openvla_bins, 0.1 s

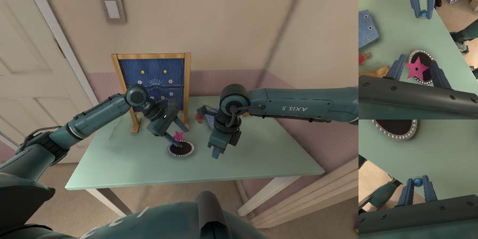R 130 112 431, 1 76 65, 54 -55 64, 21. L 5 63 463, 62 65 43, -48 75 -45, 54. Base. Camera 432, 0 -75 -66

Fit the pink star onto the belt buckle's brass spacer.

128 128 128 128 128 128 0 130 132 130 112 121 118 102 128 128 128
